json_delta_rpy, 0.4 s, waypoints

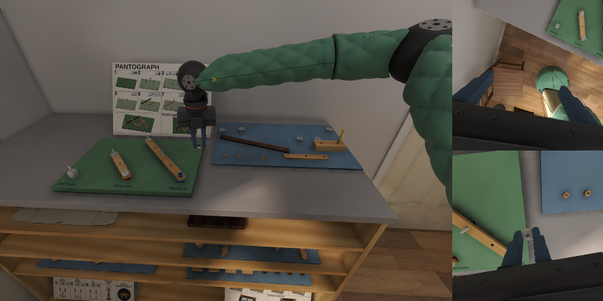R 733 14 95, -1 0 -100, -3 -100 0, 18. L 548 543 485, 0 0 -100, 0 -100 0, 110. Base. Head -6 34. Camera 149 -6 465, 82 -9 -57, -11 -99 0

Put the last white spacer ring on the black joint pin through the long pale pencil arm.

{"right": {"position": {"x": 10.4, "y": 98.7, "z": -1.6}, "rotation": {"roll": 0.3, "pitch": -0.2, "yaw": 0.0}, "grip": 0.00}, "left": {"position": {"x": 0.1, "y": 0.1, "z": -0.1}, "rotation": {"roll": -0.1, "pitch": 0.0, "yaw": 0.0}}}
